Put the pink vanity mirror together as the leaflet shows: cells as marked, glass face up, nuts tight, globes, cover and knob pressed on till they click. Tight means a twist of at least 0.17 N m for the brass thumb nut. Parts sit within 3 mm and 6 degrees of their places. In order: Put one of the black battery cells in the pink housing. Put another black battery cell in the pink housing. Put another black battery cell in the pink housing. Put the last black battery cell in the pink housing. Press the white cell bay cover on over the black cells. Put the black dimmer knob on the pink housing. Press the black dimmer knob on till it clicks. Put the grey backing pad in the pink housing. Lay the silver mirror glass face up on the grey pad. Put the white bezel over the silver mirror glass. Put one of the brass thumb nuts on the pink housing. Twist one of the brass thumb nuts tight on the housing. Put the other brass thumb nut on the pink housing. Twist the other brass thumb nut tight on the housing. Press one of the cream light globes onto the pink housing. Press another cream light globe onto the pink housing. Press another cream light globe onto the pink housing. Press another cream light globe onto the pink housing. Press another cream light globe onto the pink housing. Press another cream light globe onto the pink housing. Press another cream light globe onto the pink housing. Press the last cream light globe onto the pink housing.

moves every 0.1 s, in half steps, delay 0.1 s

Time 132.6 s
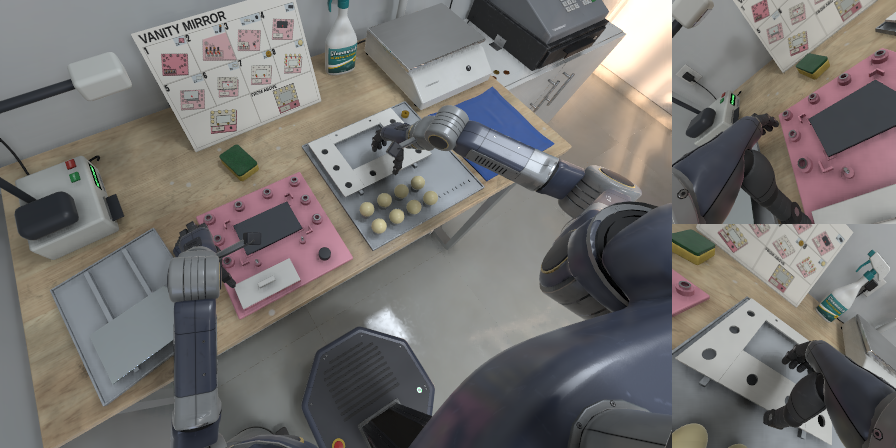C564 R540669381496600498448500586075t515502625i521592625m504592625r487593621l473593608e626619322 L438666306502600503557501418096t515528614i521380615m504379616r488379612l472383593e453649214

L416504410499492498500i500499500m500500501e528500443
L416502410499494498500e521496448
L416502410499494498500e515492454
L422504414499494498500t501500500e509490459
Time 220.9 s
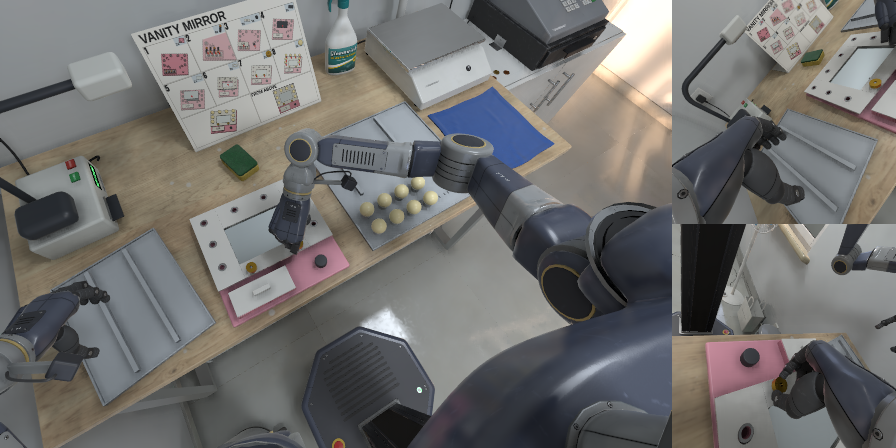C564 R484671319497600498474497404009t516530624i516563625m507545562r490543556l478542551e565617339 L402642268500600501518501402074t515498625i521409626m504409625r487408622l472406608e441631187

R502498499500514500500
R502498499500532500500e532508504
R502500499500550500500
R502500499500572500500
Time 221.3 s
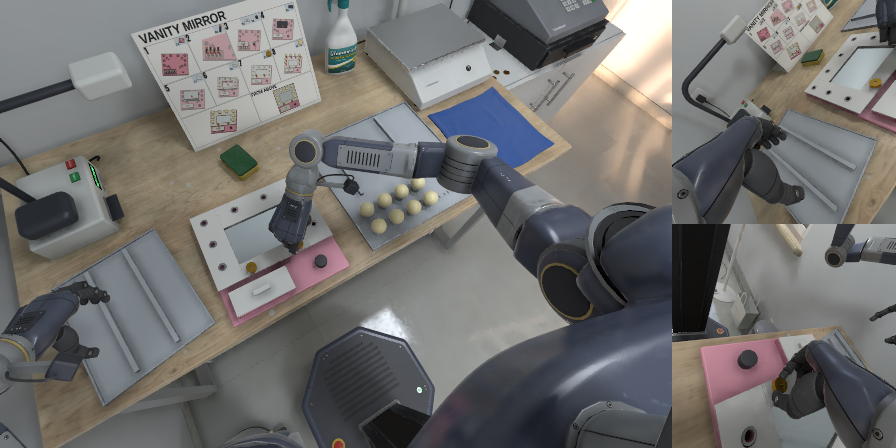C564 R484671319497600498462497408009t515529624i516563625m507545562r490543556l478542551e568618339 L402643268500600501518501402074t515498625i521409626m504409625r487408622l472406608e441631187

R502500499501592502500e580520494
R504500498501596502500e570532481
R502500499500592500500e552546469
R502500499498590501500t502510498
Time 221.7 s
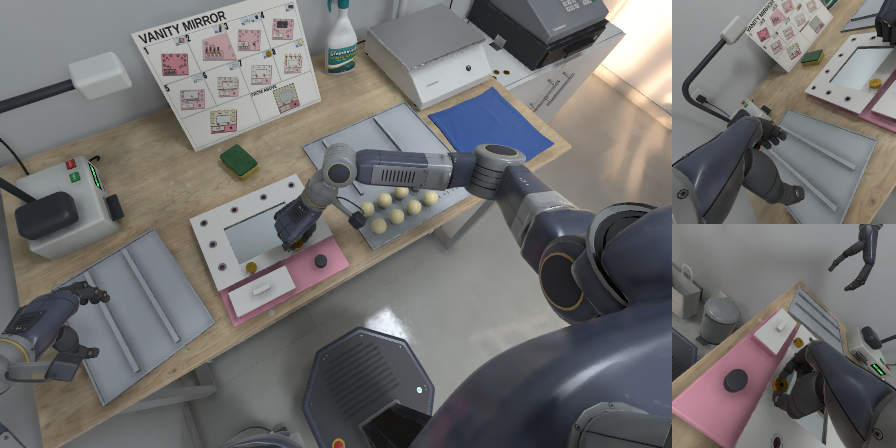C564 R484671319497600501415498448009t514530624i516563625m507545562r490543556l478542551e584624337 L402642268500600501518501402074t515498625i521409626m504409625r487408622l472406608e441630187

R502500499500590500500
R500500500500592500500
R500500500501598502500
R500500500503600501500
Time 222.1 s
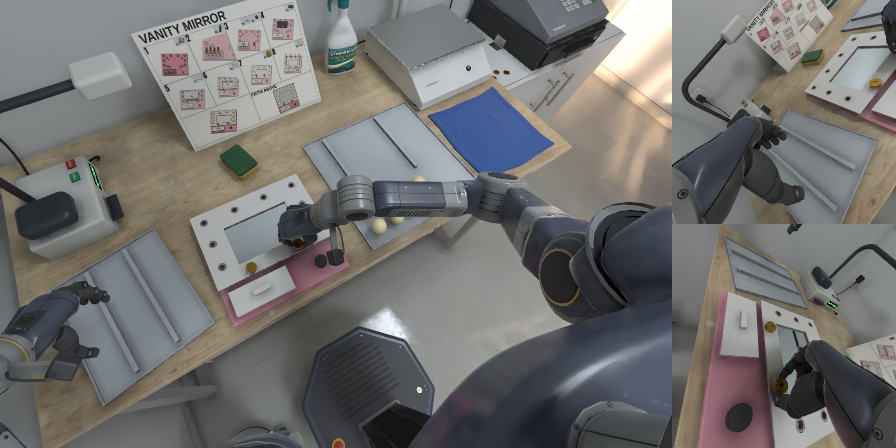C564 R484671319498600502401497514010t514529624i516563625m507545562r490543556l478542551e587635329 L402642268500600501518500402074t515498625i521409626m504409625r487408622l472406608e441630187

R502500499502582499500
R503500501502556499500t503511497i501490497
R503500501502528499500
hold
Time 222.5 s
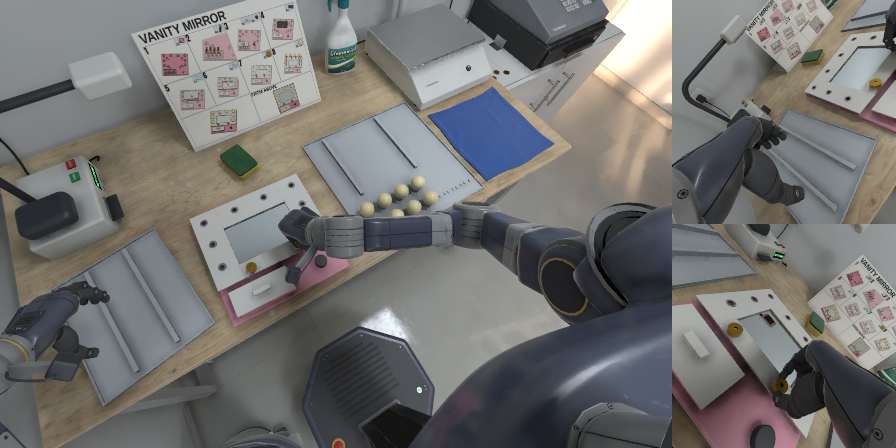C564 R483671319499600504427496568010t514529624i516563625m507545562r490543556l478542551e577644319 L402642268500600501518501402074t515498625i521409626m504409625r487408622l472406608e441630187

hold
hold
hold
hold
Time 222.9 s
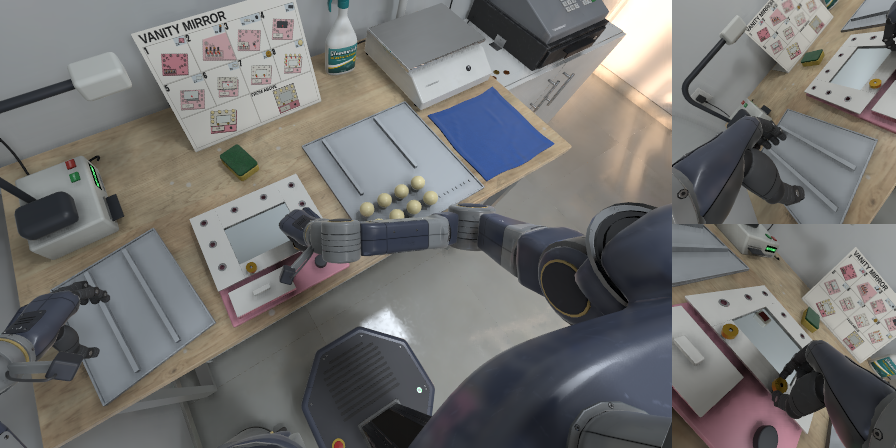C564 R484671319499600504429496570010t515529624i515563625m507545562r490543556l478542551e576644319 L402642268500600501518501402074t515498625i521409626m504409625r487408622l472406608e441630187

hold
R504500500
hold
hold
R503500501500498500500t501508498i501493498
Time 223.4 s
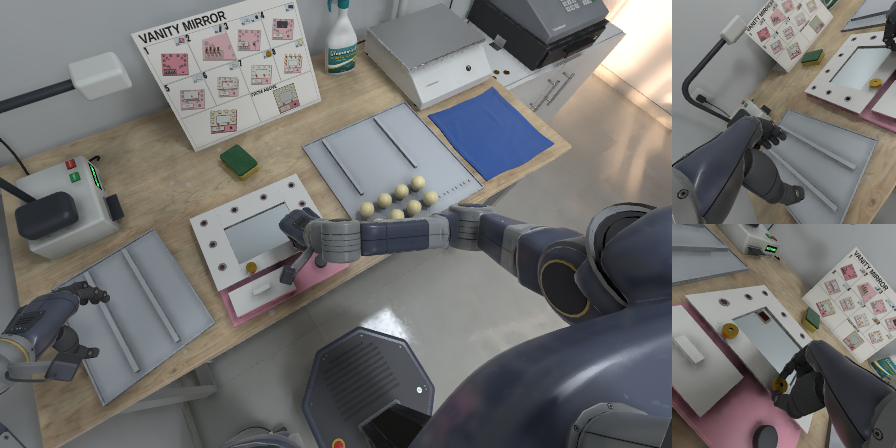C564 R484671319499600504429496570009t515530624i515563625m507545562r490543556l478542551e576644319 L402642268500600501518501402074t515498625i521409626m504409625r487408622l472406608e441630187

R503500501500492500500t500502500i500498500
R503500501500478500500t500499500i500501500e517490514
R502502499499458498500t500498500i500502500
R503502501498432496500t500497500i500503500
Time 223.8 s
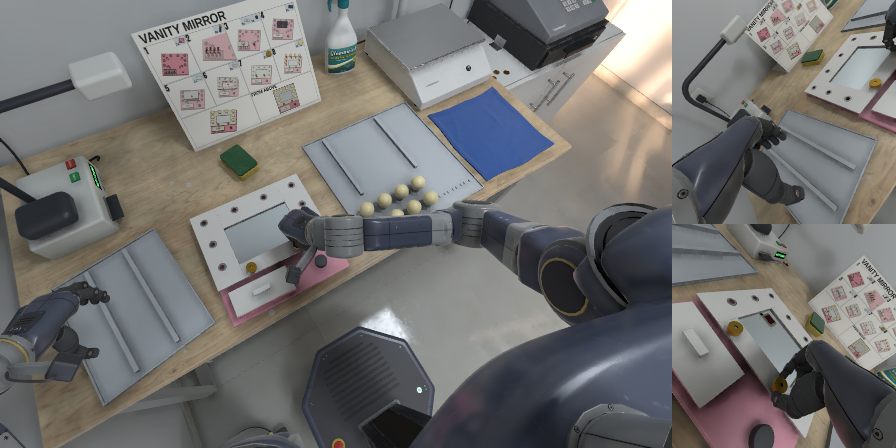C564 R484671319499600504421497561012t515528624i515564625m507545562r490543556l478542551e578643320 L402642268500600501518501402074t515498625i521409626m504409625r487408622l472406608e441630187

R504500498497412497500t500496500i500505500m500500501e543454549
R504500498497406499500t500494500i500507500m500499505r500498504l500500503
R504500500497406499500t500495500m500499506r500499504l500499504
R503500501497408499500i500504500m499500506r500499507l501498506
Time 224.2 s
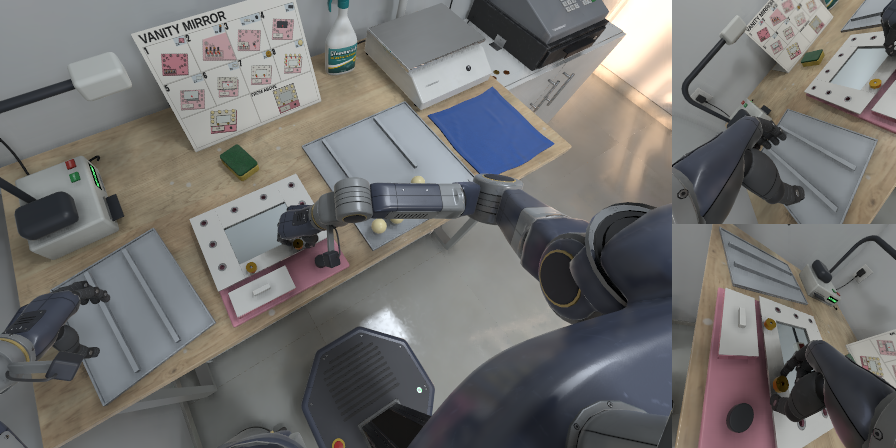C564 R484672319500600503400500500020t515523624i515571625m507544566r490541558l478542553e586634329 L402642268500600501518501402074t515498625i521409626m504409625r487408622l472406608e441631187

R501498502496408500500m499500506r500499505l501499503
R502498499496406500500t500499500m500499505r500499505
R501498497497402499500m500500502r500500502l500500502
R501498497498400501500m500500502r500500502
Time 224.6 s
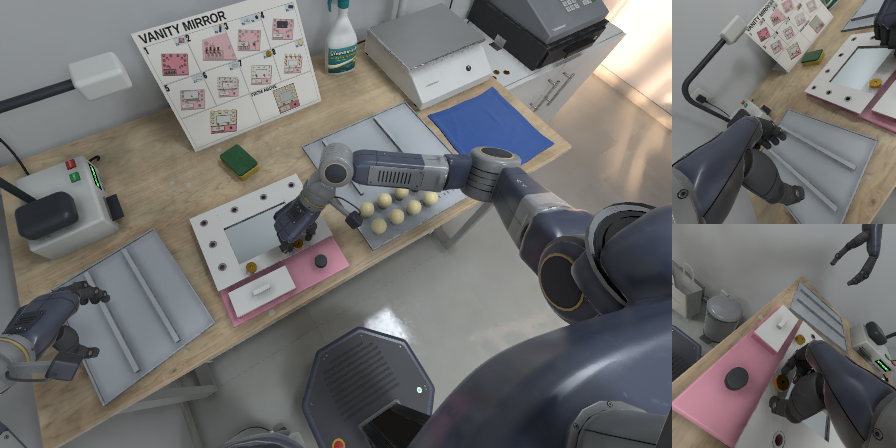C564 R484672320501600501424501435023t515521624i515573625m506543573r490540565l479540557e581624337 L402642268500600501518501402074t515498625i521409626m504409625r487408622l472406608e441631187

R501498497498398501500r500500501
R501498497500398500500l500499501e395458495
R502498499500400500500
R502498499500414500500
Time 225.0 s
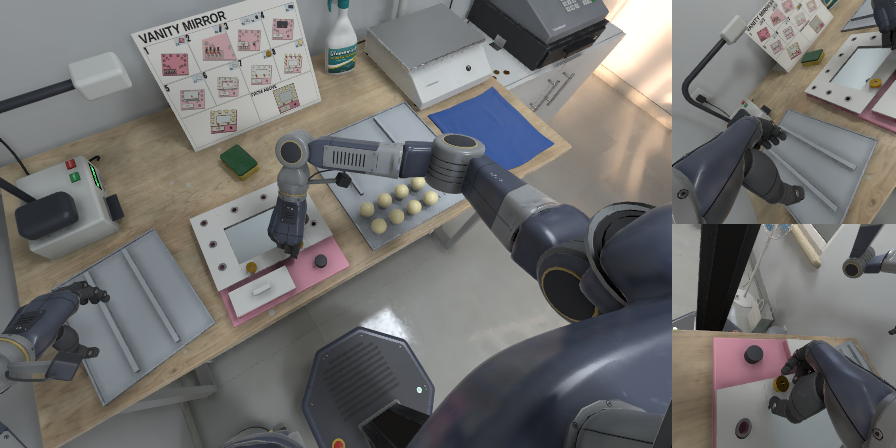C564 R484672320500600500492500400023t515520624i515574625m506544574r490540566l478540559e560617338 L402642268500600500518500402074t515498625i521409626m504409625r487408622l472406608e441630187

R504498498500434500500
R502496506502458499500
R497492514
R490492517
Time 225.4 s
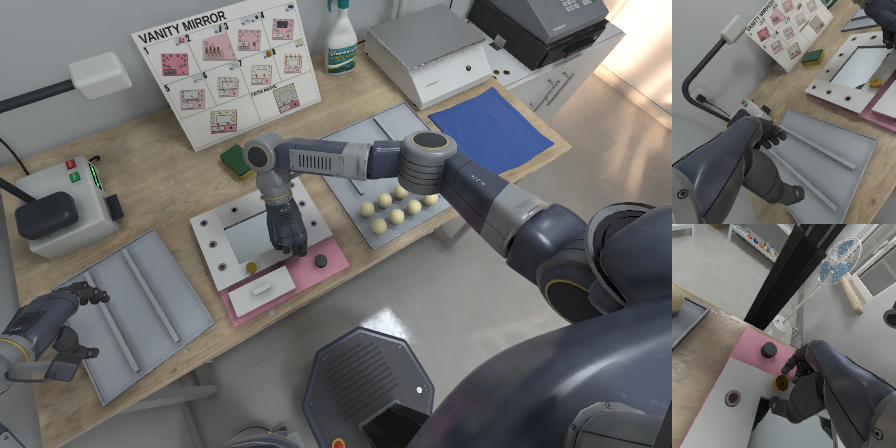C564 R483671320500600500534500406023t515520624i515574625m506544574r490540566l478539559e545611334 L402642268500600501518501402074t515498625i521409626m504409625r487408622l472406608e441631187

R484496513
R481500512i500498500
R482500514501500502500i500495500
R486498519i500492500
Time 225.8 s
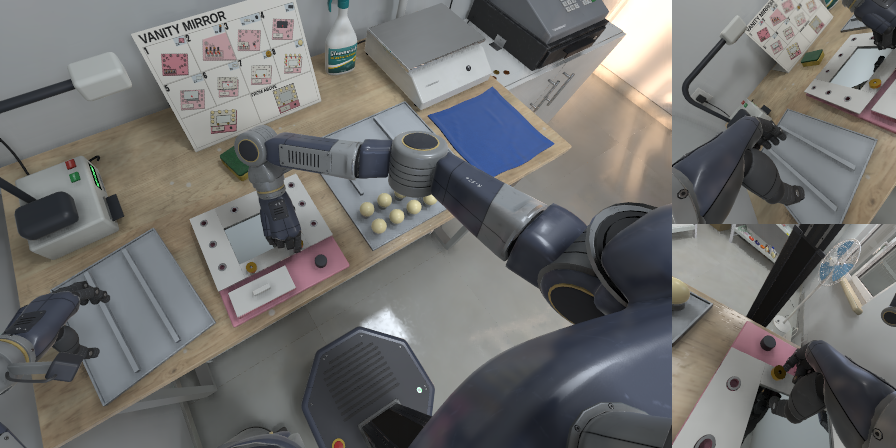C564 R480671323500600500534500406026t515520624i515580626m506544574r490540566l478539559e540609331 L402642268500600501518501402074t515498625i521409626m504409625r487408622l472406608e441630187

R493500525i501491499
R503500532i502490499
R516500537i502491499
R530500529e515494515
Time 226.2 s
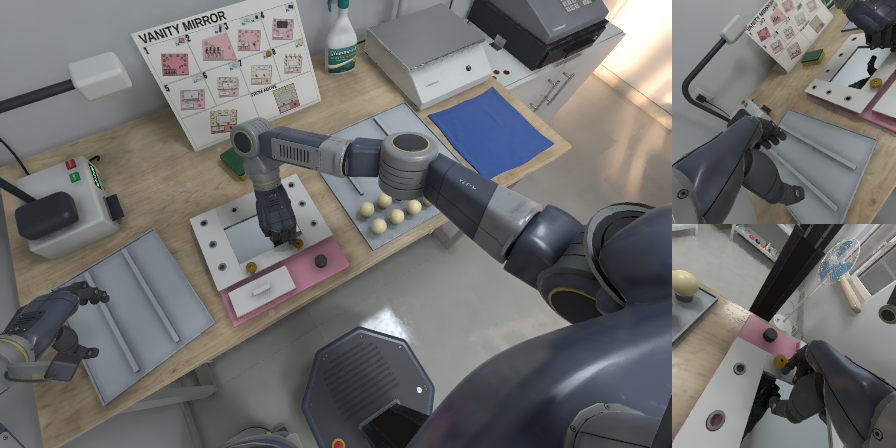C564 R478671329500600500534500406022t515520624i515572625m506544574r490540566l478539559e535607329 L402643268500600501518501402074t515498625i521409626m504409625r487408622l472406608e441630187

R540498511i500501500e539502529
R539498490i499504501e547508530
R531500471e539514520
R516498465
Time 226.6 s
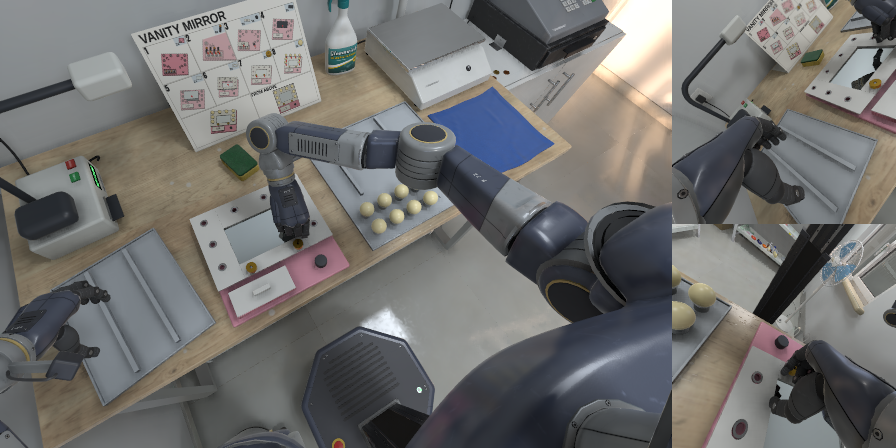C564 R485671330500600500534500406023t515520624i515572625m506544574r490540566l478539559e543607334 L402642268500600500518500402074t515498625i521409626m504409625r487408622l472406608e441631187

R499498468
R487500475
R481500482
R477498488i499501499
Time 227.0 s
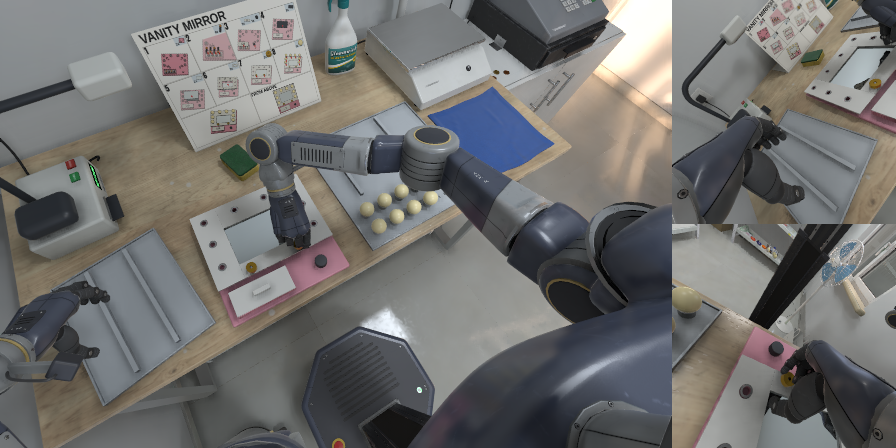C564 R485671324500600500534500406024t515520624i516575626m506544574r490540566l478539559e545609335 L402642268500600501518501402074t515498625i521409626m504409625r487408622l472406608e441631187

R476498495i499498499
R478500505i499495499
R481500512i499493499
R487498521i500492499
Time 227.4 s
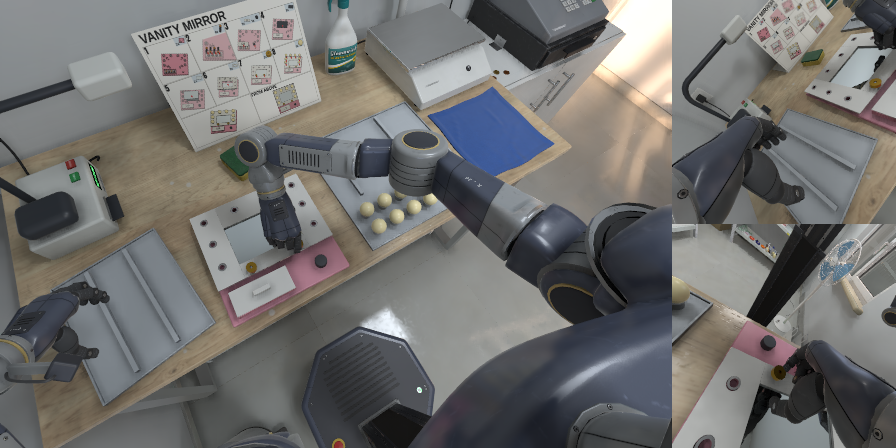C564 R480671323500600500534500406026t515520624i514579625m506544574r490540566l478539559e540608332 L402643268500600501518501402074t515498625i521409626m504409625r487408622l472406608e441630187

R492498527i501491499
R503498532i502491499
R515498535i502492500
R528498529i501497500
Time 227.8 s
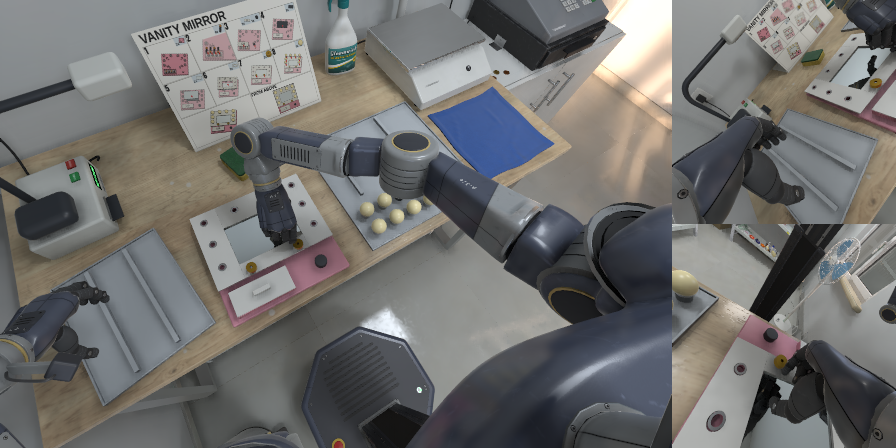C564 R478671329500600500534500406022t515520624i515571624m506543574r490540566l478539559e536606329 L402643268500600501518500402074t515498625i521409626m504409625r487408622l472406608e441630187

R540498511i500502501
R539500490i500504500
R530498474e537508521
R514498466
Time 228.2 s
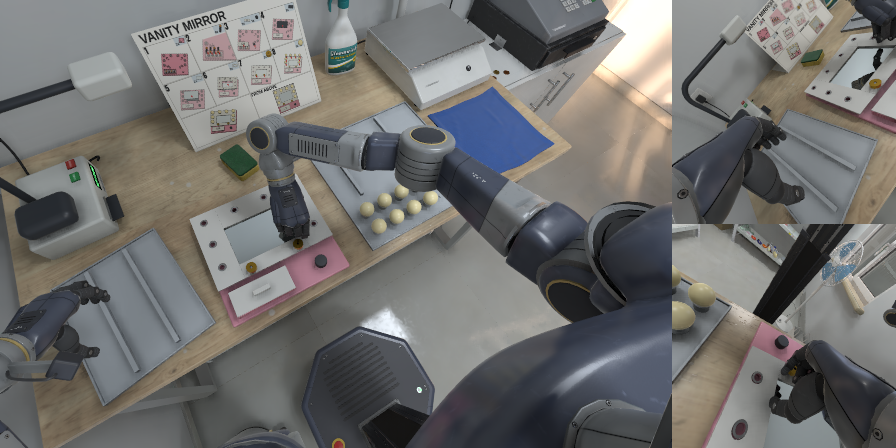C564 R485671330499600500534500406023t515520624i516572625m506544574r490540566l478539559e543608334 L402642268500600500518500402074t515498625i521409626m504409625r487408622l472406608e441631187

R498500466
R489500474
R483498481i499501501
R477498488
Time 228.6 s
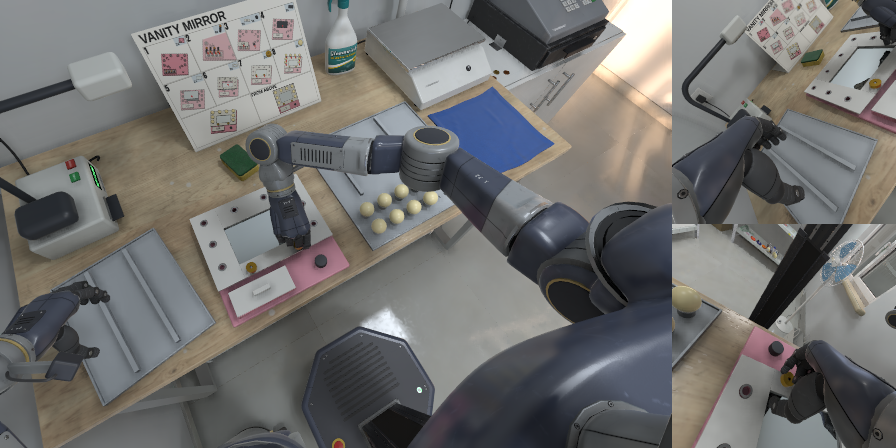C564 R485671324500600500534500406024t515520624i517574625m506544574r490540566l478539559e545609334 L402642268500600501518501402074t515498625i521409626m504409625r487408622l472406608e441631187

R476498495i498498500
R478498505i498495500
R482500514
R487500521i500493499
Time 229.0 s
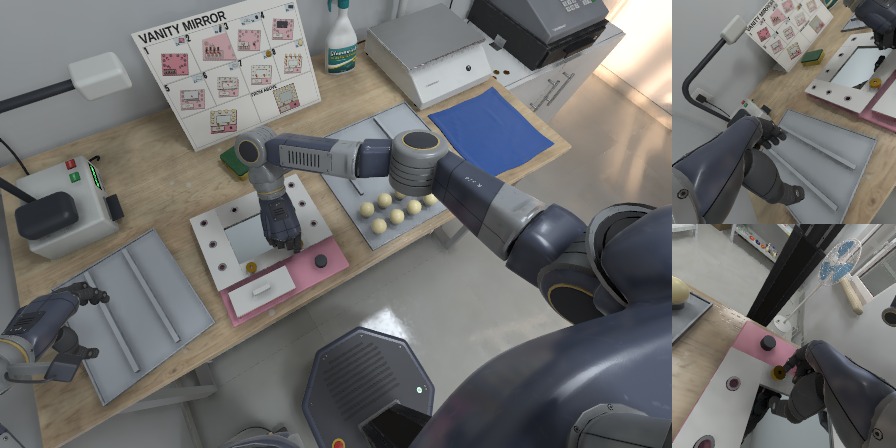C564 R480671323500600500534500406026t515520624i514579626m506544574r490540566l478539559e540608331 L402643268500600501518501402074t515498625i521409626m504409625r487408622l472406608e441630187

R491498525i501491499
R501498532i502491499
R516498537i502492499
R529498527i501497499
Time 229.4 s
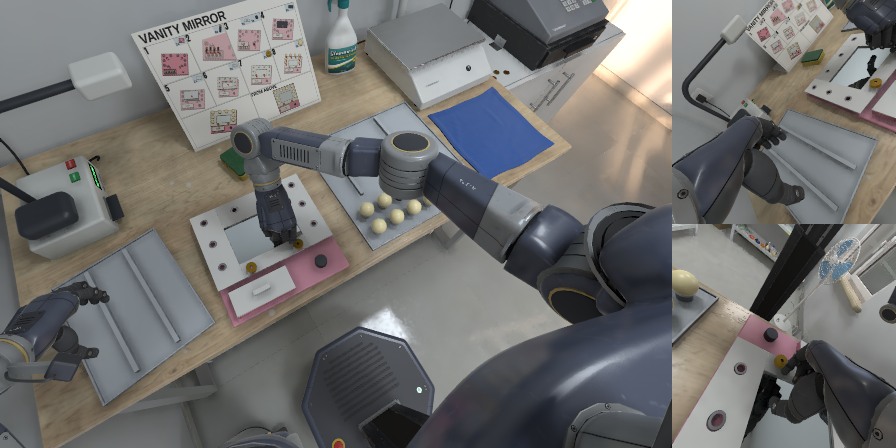C564 R478671329500600500534500406022t515520624i515571625m506543574r490540566l478539559e535606329 L402643268500600501518501402074t515498625i521409626m504409625r487408622l472406608e441630187

R540498511i500502500
R540500492i500504501
R530498474e537508521
R514498466
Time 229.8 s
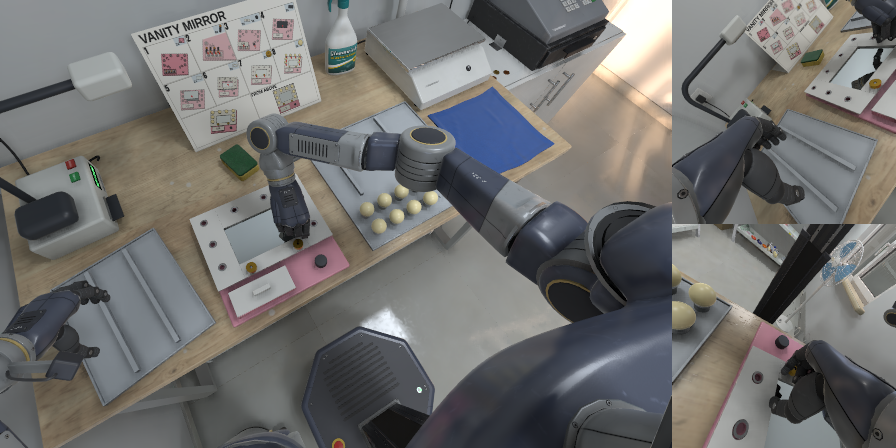C564 R485671330499600500534501406023t515520624i515573625m506544574r490540566l478539559e543608334 L402642268500600500518500402074t515498625i521409626m504409625r487408622l472406608e441630187

R498498466
R488500472
R481500482i499501500
R485498480
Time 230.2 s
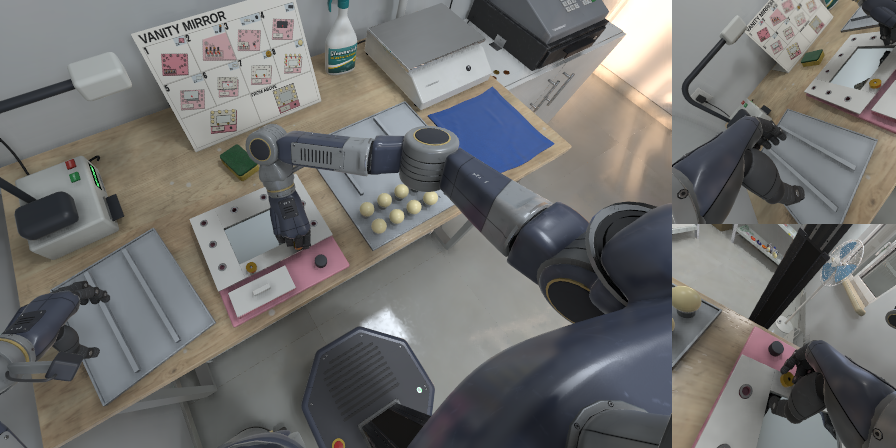C564 R485671324500600500534500406024t515520624i516574626m506544574r490540566l478539559e545609334 L402642268500600501518501402074t515498625i521409626m504409625r487408622l472406608e441630187

R498498475
R507498480i499497499
R507498491
hold
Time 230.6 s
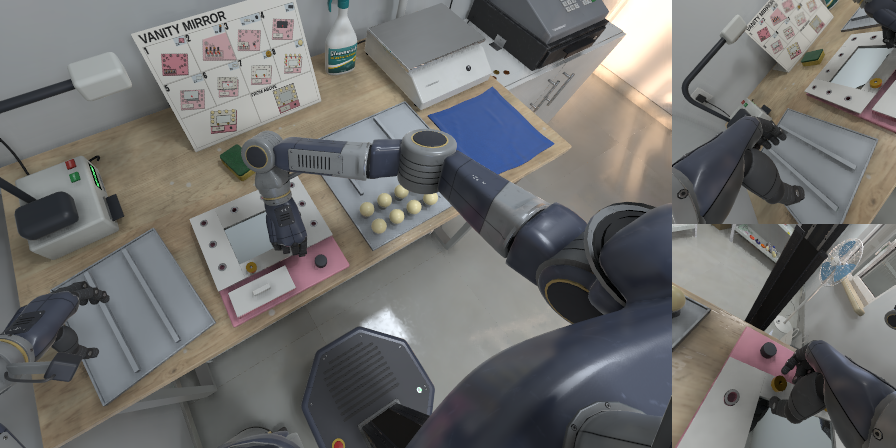C564 R483671319500600500534500406023t515520624i515574625m506544574r490540566l478539559e545610334 L402643268500600501518501402074t515498625i521409626m504409625r487408622l472406608e441630187

R504500498
hold
R500498504
R497498514
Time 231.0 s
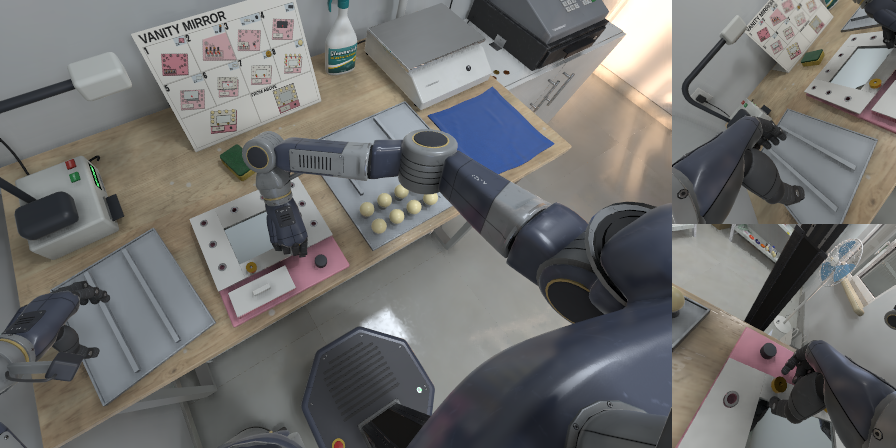C564 R484671319500600500534500406023t515520624i515573625m506544574r490540566l478539559e545610334 L402642268500600501518501402074t515498625i521409626m504409625r487408622l472406608e441630187

R492498517
R484498513
R481498512
R484500513i501495500
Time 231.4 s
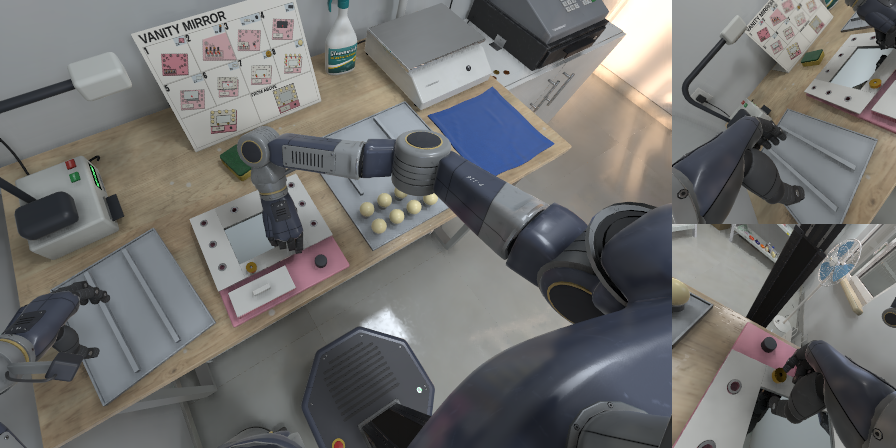C564 R481671322500600500534500406026t515520624i514578625m506544574r490540566l478539559e542609332 L402642268500600501518501402074t515498625i521409626m504409625r487408622l472406608e441630187

R488500518i501493500
R491500525i502492500
R503500533i502491500
R516498537i502491499
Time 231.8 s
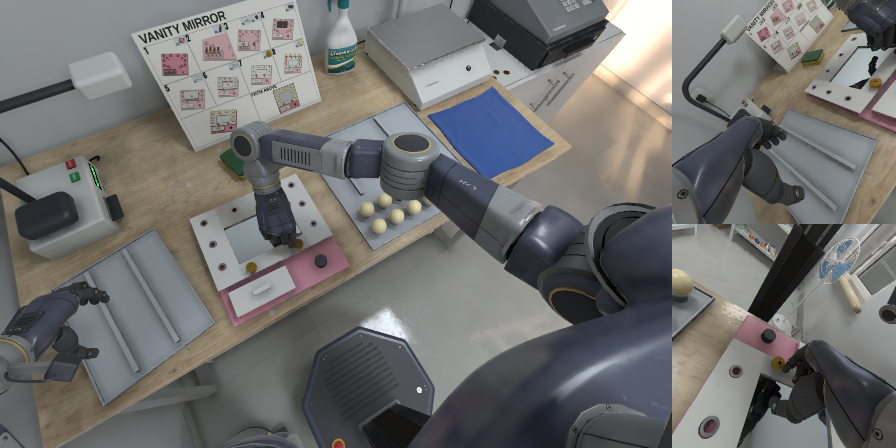C564 R477671327500600500534500406025t515520624i514576626m506544574r490540566l478539559e536607329 L402643268500600501518501402074t515498625i521409626m504409625r487408622l472406608e441630187

R530498529
R541498511i500501500e539504529
R541500489i499504500e547508530
R530500474
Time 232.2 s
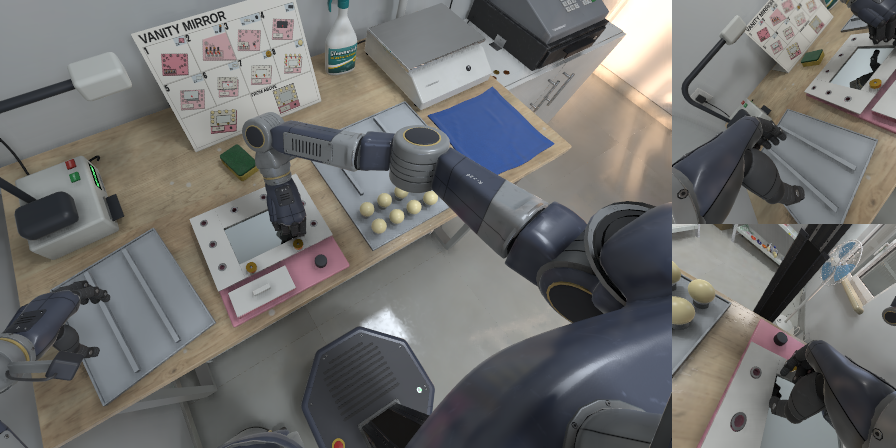C564 R484671331500600500534500406022t515520624i516571625m506544574r490540566l478539559e540607332 L402642269500600500517500402074t515498625i521409626m504409625r487408622l472406608e441630187

R514498466i499502500
R498498466
R489500474
R481500480
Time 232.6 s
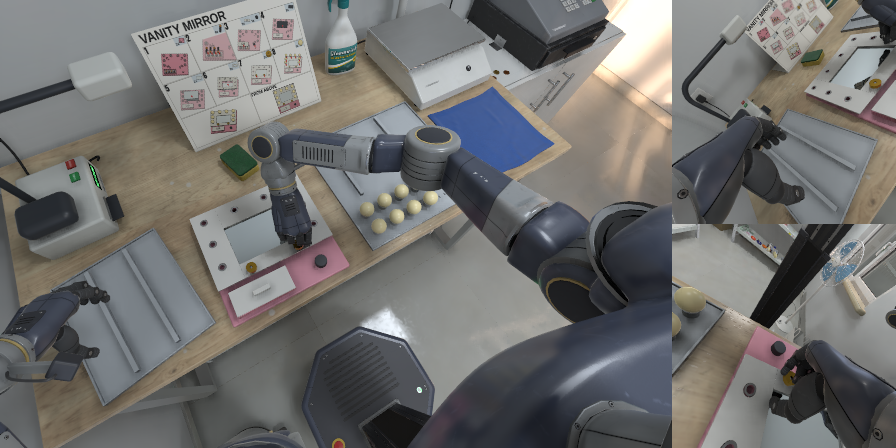C564 R486671325500600501534500406023t515520624i516572625m506544574r490540566l478539559e546609335 L402642268500600501518501402074t515498625i521409626m504409625r487408622l472406608e442630187

R477498488i499501500
R476498495i499498500
R476498504i499496500
R479498513i499494500
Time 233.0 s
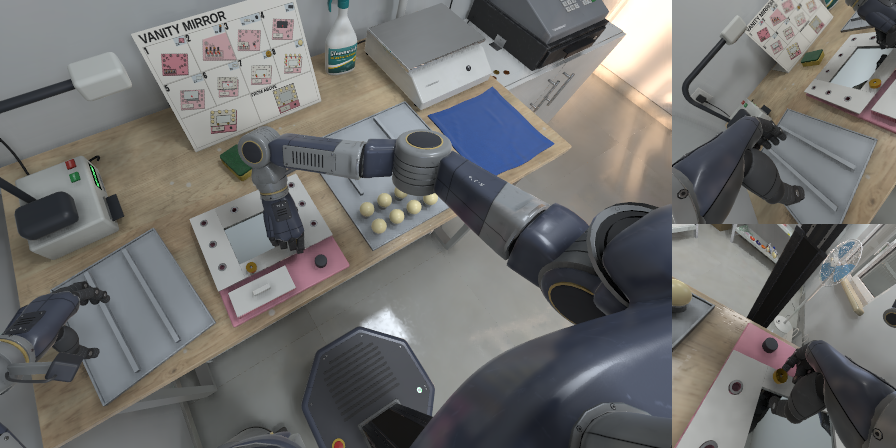C564 R481671322500600500535500406026t515520624i515579626m506544574r490540566l478539559e542609332 L402642268500600501518501402074t515498625i521409626m504409625r487408622l472406608e442630187

R487498521i500492499
R493500525i501491499
R503500532i501490499
R516498537i502491499
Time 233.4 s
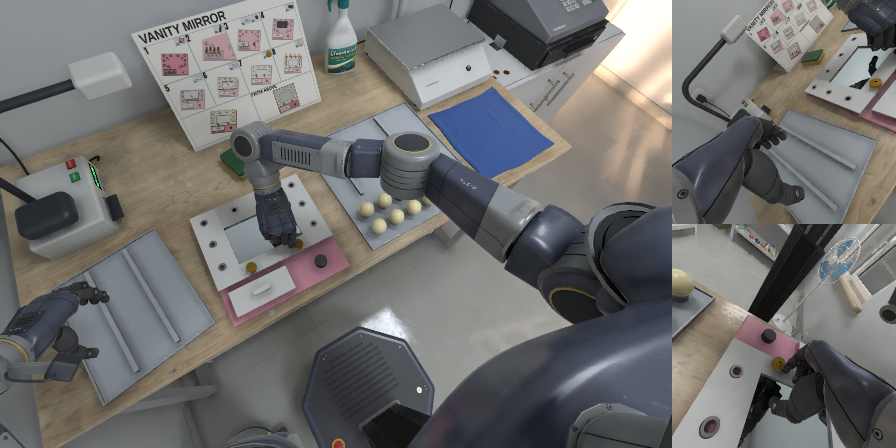C564 R477671326500600500534500406024t515520624i514575625m506543574r490540566l478539559e536607329 L402642268500600501518501402074t515498625i521409626m504409625r487408622l472406608e441630187

R530498529
R540498511i500502500
R539498490i500504501e547508530
R529498472
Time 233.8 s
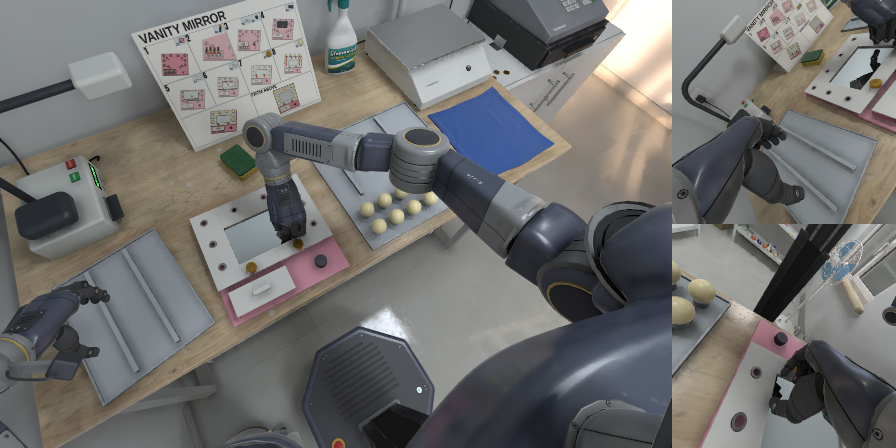C564 R484671331500600500534500406022t515520624i515570625m506544574r490540566l478539559e540607332 L402642269500600500518500402074t515498625i521409626m504409625r487408622l472406608e441630187

R514500466i500502500
R497500468
R489498474
R483498481
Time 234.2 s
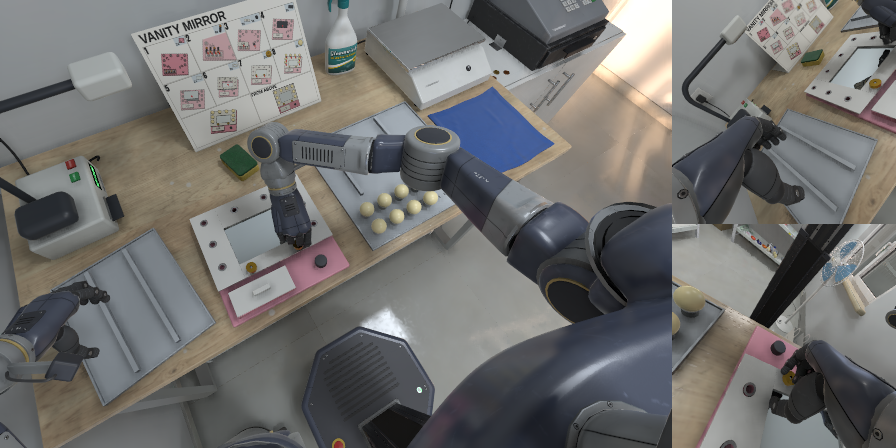C564 R485671325500600501534501406023t515520624i516572625m506544574r490540566l478539559e546609335 L402642268500600501518501402074t515498625i521409626m504409625r487408622l472406608e441631187

R477498488i498501500
R475498493i498498500
R477498503i498495500
R481498512i499494500
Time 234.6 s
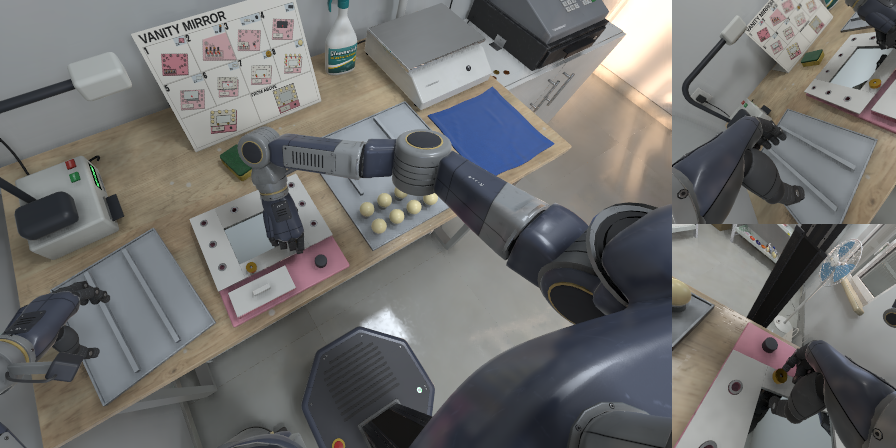C564 R481671322500600500534500406026t515520624i514578626m506544574r490540566l478539559e542609332 L402642268500600501518501402074t515498625i521409626m504409625r487408622l472406608e441631187

R487500521i500493500
R494500527i501492499
R503498532i502491499
R515498535i502492499
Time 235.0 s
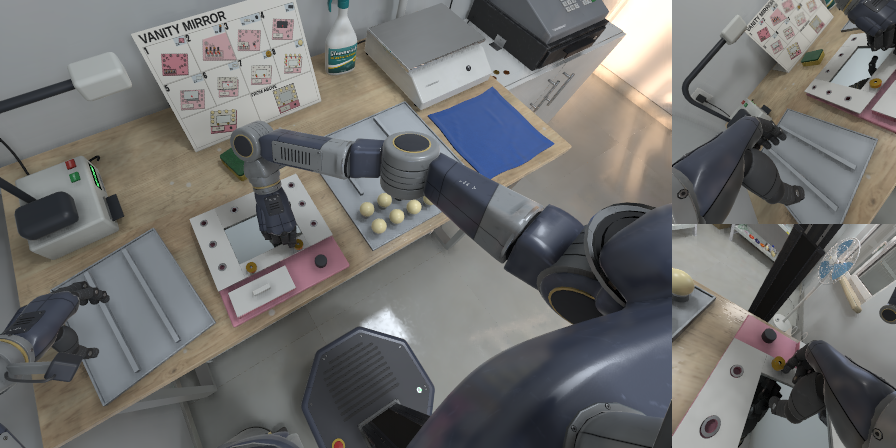C564 R477671327500600500534500406024t515520624i514575625m506543574r490540566l478539559e536607329 L402642268500600501518501402074t515498625i521409626m504409625r487408622l472406608e441630187

R529500527i501497500
R540500511i500502500
R539498490i500503500e545508529
R529498472i500503500
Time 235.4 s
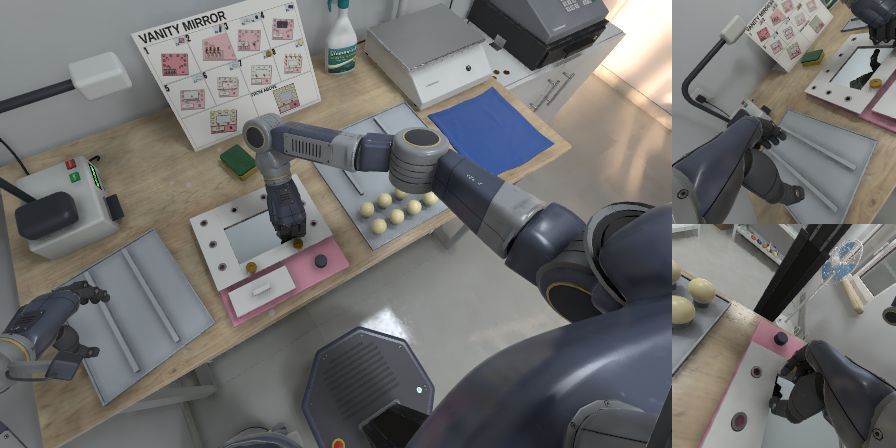C564 R484672331500600500534500406022t515520624i515571625m506544574r490540566l478539559e540608332 L402642269500600500518500402074t515498625i521409626m504409625r487408622l472406608e441631187

R516498465
R498498466
R487498475
R483500481
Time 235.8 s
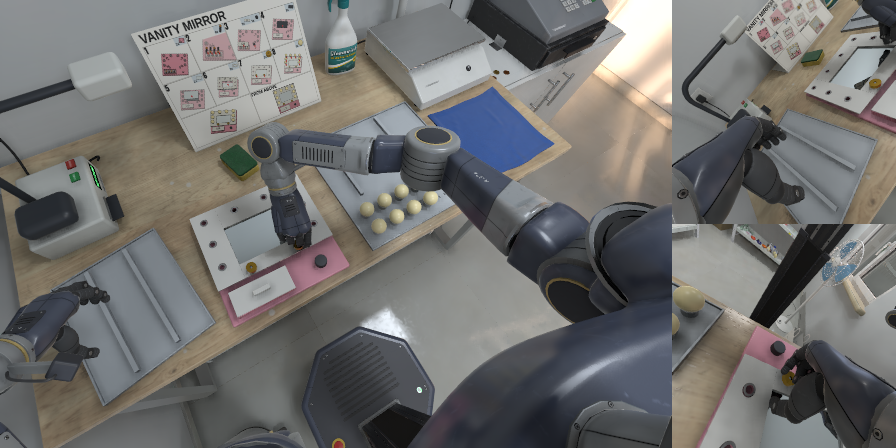C564 R485671325500600501534501406023t515520624i516573625m506544574r490540566l478539559e546609335 L402642268500600501518501402074t515498625i521409626m504409625r487408622l472406608e441630187

R477500488i498500500
R476498495
R478498505i499495500
R481498512i500493500
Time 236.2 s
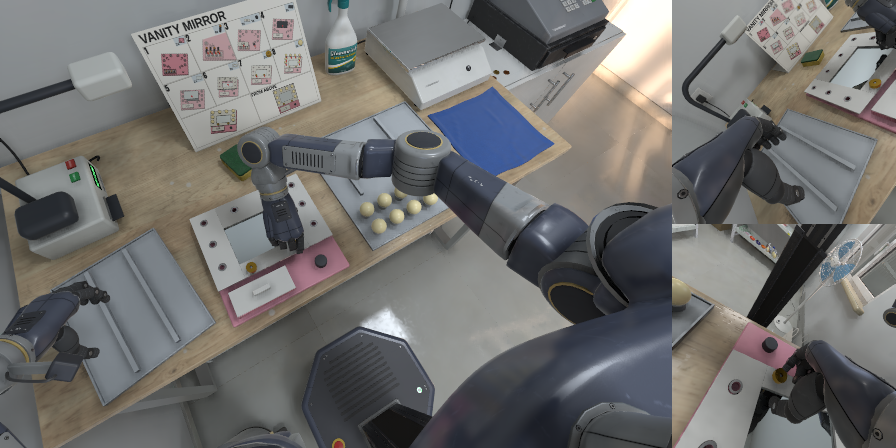C564 R481671322500600500534500406026t515520624i515578626m506544574r490540566l478539559e541609332 L402642268500600501518501402074t515498625i521409626m504409625r487408622l472406608e441630187

R487498521i500492500
R492498527i500491499
R503498533i501491499
R515498535i502491499
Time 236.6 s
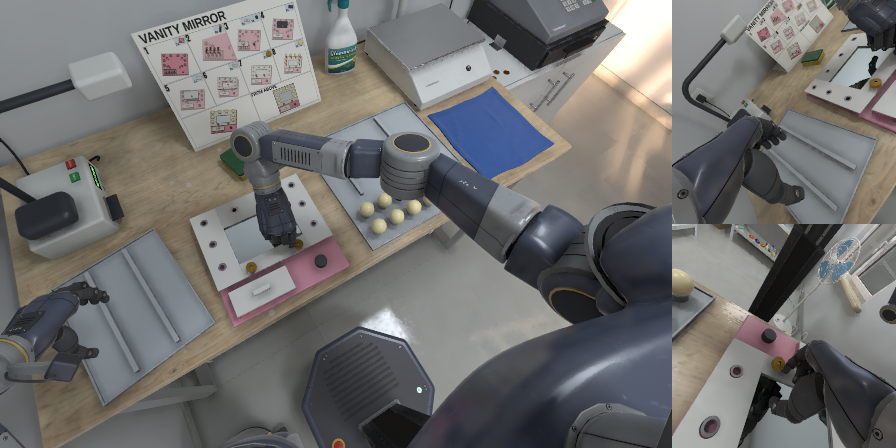C564 R477671327500600500534500406024t515520624i514575626m506543574r490540566l478539559e536607329 L402642268500600501518501402074t515498625i521409626m504409625r487408622l472406608e441630187

R529500527i501497500
R540500511i500502500
R538498492i500504500e545508529
R530498474e535508522
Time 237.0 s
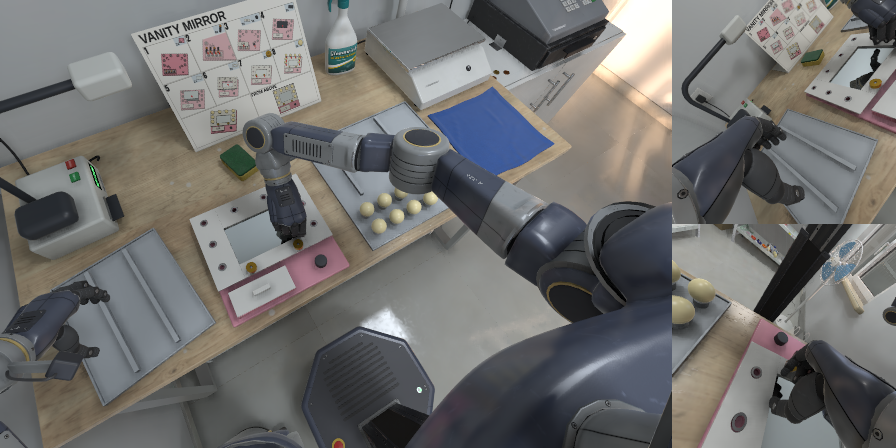C564 R484672331500600500534500406022t515520624i515571625m506544574r490540566l478539559e541608332 L402642268500600501518500402074t515498625i521409626m504409625r487408622l472406608e441630187

R514498466
R498500466
R489500474
R483498481
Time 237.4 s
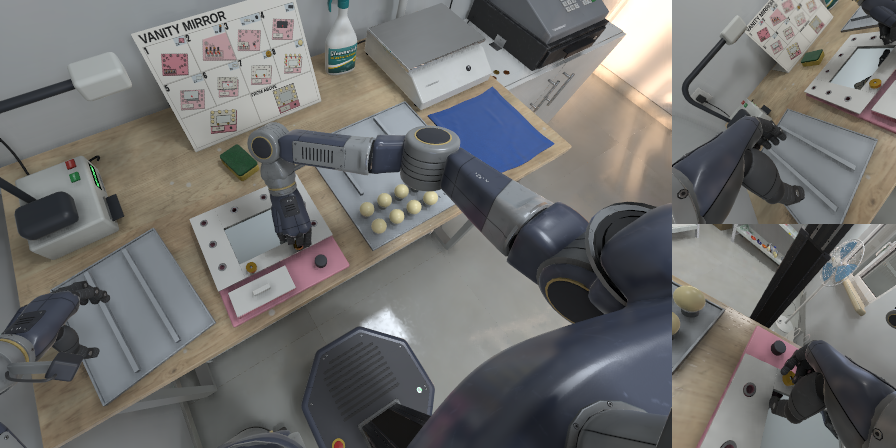C564 R485672325500600501534500406022t515520624i516572625m506544574r490540566l478539559e546609335 L402642268500600501518501402074t515498625i521409626m504409625r487408622l472406608e441631187

R484498478i498502500
R495498474i498499500
R506498478i499497500
hold
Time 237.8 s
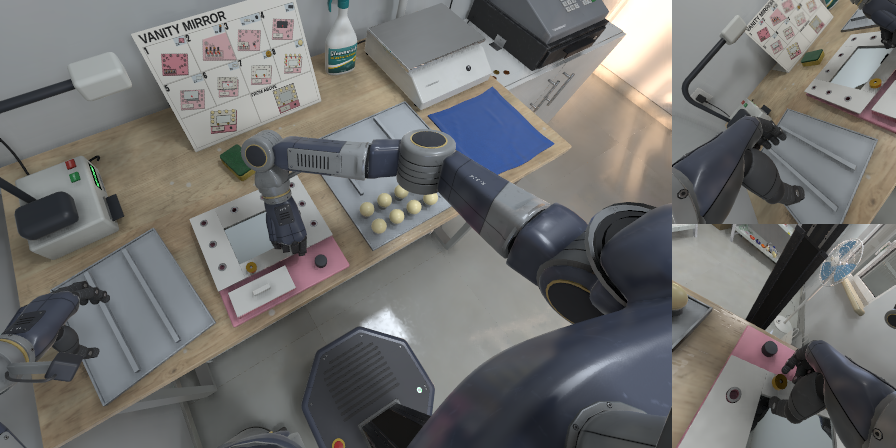C564 R483671320500600500534500406024t515520624i515575625m506544574r490540566l478539559e544610333 L402643268500600501518501402074t515498625i521409626m504409625r487408622l472406608e441631187

R506500498i500499500
hold
hold
R500498504
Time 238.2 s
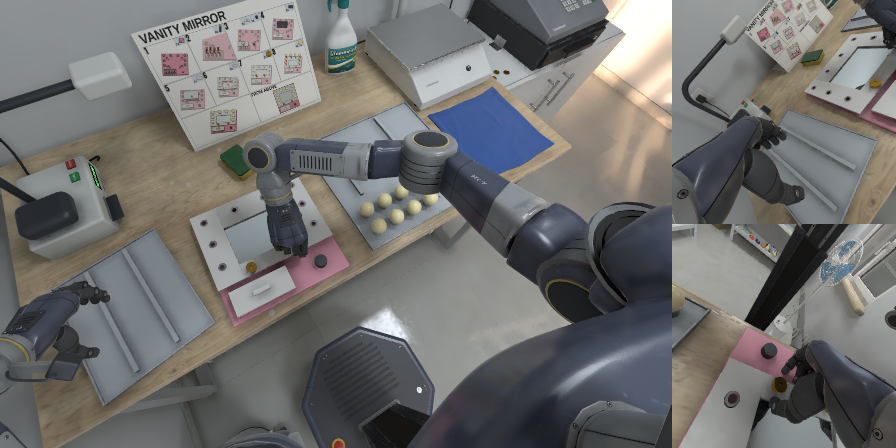C564 R484672319500600500534500406024t515520624i515574625m506544574r490540566l478539559e545611334 L402642268500600501518501402074t515498625i521409626m504409625r487408622l472406608e441631187

R497498514
R492500517
R484500513
R481498512
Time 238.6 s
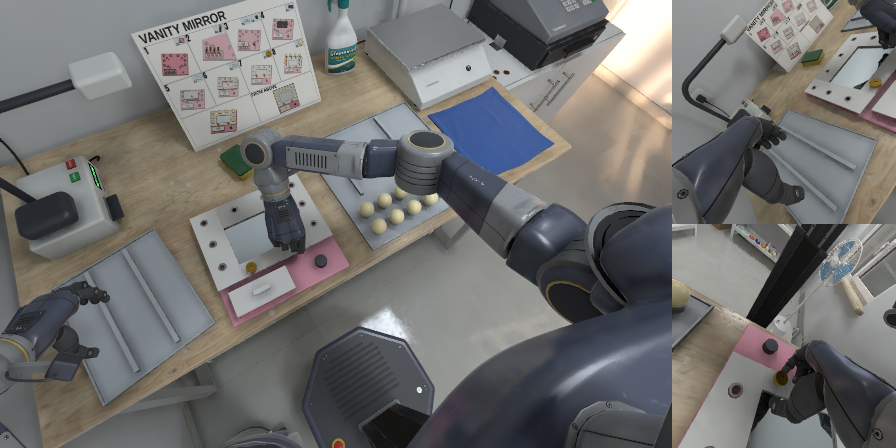C564 R482672322500600500534500406025t515520624i515576626m506544574r490540566l478539559e543610333 L402642268500600501518501402074t515498625i521409626m504409625r487408622l472406608e441631187

R482498514i501495499
R486500519i501493499
R491500525i501491499
R503498533i501490499
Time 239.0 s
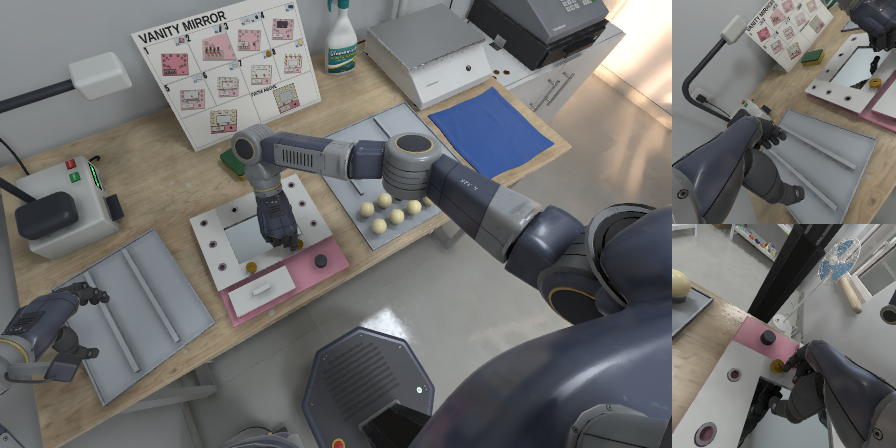C564 R478672325500600500534500406026t515520624i514578625m506544574r490540566l478539559e537608329 L402642268500600501518501402074t515498625i521409626m504409625r487408622l472406608e441631187

R518498536i502491500
R529498527i501497500
R540498511i500502500e538502527
R539500490i499504500e543508530
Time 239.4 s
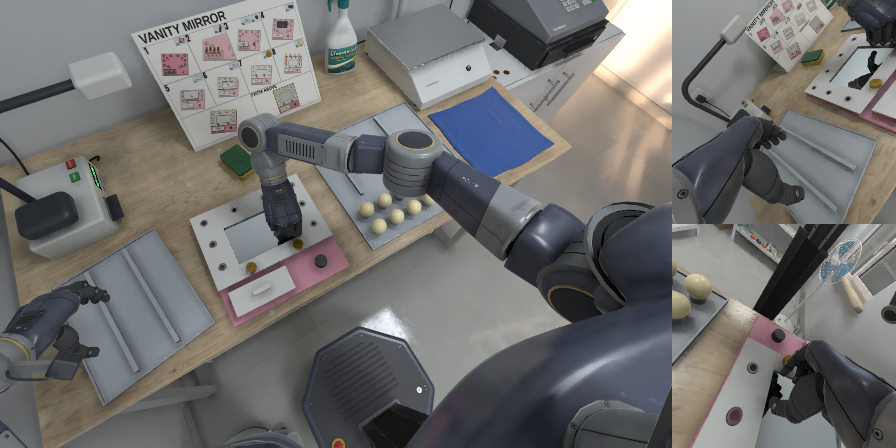C564 R481672332500600500534500406022t515520624i516570625m506544574r490540566l478539559e537607330 L402642269500600500518500402074t515498625i521409626m504409625r487408622l472406608e441630187

R529500472e539512520
R516498465
R499498468
R489500474
